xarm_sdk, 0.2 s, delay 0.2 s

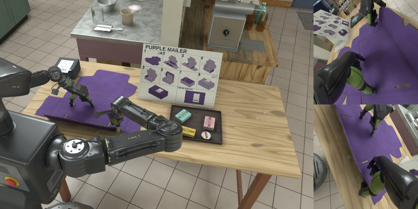R 417 -176 25, -15 -14 -98, 74 64 -21, 30, tips 16 16 107, 16 78 107, 6 44 74, -10 40 66, -22 39 59. L 525 55 14, 1 -1 -100, -29 96 -1, 68, tips 15 11 122, 15 -101 125, 6 -44 74, -10 -40 66, -22 -39 60. Base. Camera -376 -567 1051, 70 17 -70, 28 -96 5
right.set_servo_cartesian([417.1, -175.9, 24.8, -168.0, 0.2, 131.1])
right.set_gripper_position(263)
right.move_thumb(16.3, 15.9, 106.9)
right.move_index(16.0, 77.6, 107.2)
right.move_middle(6.1, 43.6, 74.1)
right.move_ring(-9.9, 40.0, 65.9)
right.move_little(-21.5, 39.3, 59.2)
left.set_servo_cartesian([524.6, 55.2, 13.9, -179.3, 0.4, -163.1])
left.set_gripper_position(601)
left.move_thumb(15.4, 10.5, 122.4)
left.move_index(15.4, -100.9, 124.9)
left.move_middle(6.1, -43.7, 74.3)
left.move_ring(-10.0, -39.8, 66.0)
left.move_little(-21.6, -39.2, 60.0)
base.move(0.0, 0.0, 0.0)

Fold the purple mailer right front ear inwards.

right.set_servo_cartesian([467.5, -154.9, 33.6, -167.7, 0.0, 140.8])
right.move_thumb(16.0, 16.3, 106.9)
right.move_index(15.5, 77.6, 107.2)
right.move_middle(6.1, 43.7, 74.0)
right.move_ring(-9.9, 40.2, 65.7)
right.move_little(-21.0, 39.3, 59.7)
left.set_servo_cartesian([521.3, 56.2, 4.6, -180.7, -0.1, -163.5])
left.set_gripper_position(466)
left.move_thumb(16.2, 7.7, 123.0)
left.move_index(17.8, -91.2, 127.0)
left.move_middle(6.1, -43.7, 74.2)
left.move_ring(-10.0, -39.9, 65.9)
left.move_little(-21.5, -39.2, 59.9)
base.move(-0.1, 0.1, 0.0)
